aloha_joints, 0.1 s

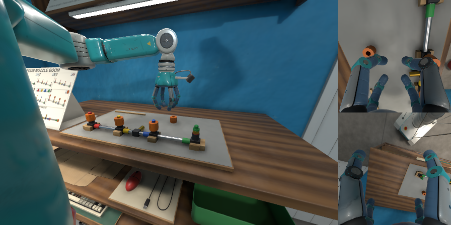R joints 123 34 -79 78 123 -98 -18, 418 -21 360, 0 0 -100, 0 100 0, 126, tips 0 -73 123, 72 0 123, 0 72 123, -72 0 123. L joints 48 75 -38 109 -94 98 -68, 424 388 115, -1 1 -100, -34 -94 -1, 41, tips 0 27 123, 27 0 123, 0 -27 123, -27 0 123. Torso joints 419. Base. Head 47 19. Camera 140 68 234, 64 69 -33, 73 -68 0
[0.845, 1.311, -0.671, 1.903, -1.639, 1.707, -1.190, 0.32, 0.000, 0.027, 0.123, 0.027, 0.000, 0.123, 0.000, -0.027, 0.123, -0.027, 0.000, 0.123, 2.146, 0.593, -1.383, 1.355, 2.148, -1.704, -0.319, 1.00, 0.000, -0.073, 0.123, 0.072, 0.000, 0.123, 0.000, 0.072, 0.123, -0.072, 0.000, 0.123, 0.419, 0.000, 0.000, 0.000, 0.820, 0.331]

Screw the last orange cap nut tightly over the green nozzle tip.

[0.897, 1.232, -0.702, 1.715, -1.698, 1.712, -1.012, 0.33, 0.000, 0.027, 0.123, 0.027, 0.000, 0.123, 0.000, -0.028, 0.123, -0.028, 0.000, 0.123, 2.145, 0.593, -1.383, 1.354, 2.148, -1.705, -0.320, 1.00, 0.000, -0.073, 0.123, 0.072, 0.000, 0.123, 0.000, 0.072, 0.123, -0.072, 0.000, 0.123, 0.419, 0.000, 0.000, 0.000, 0.820, 0.332]
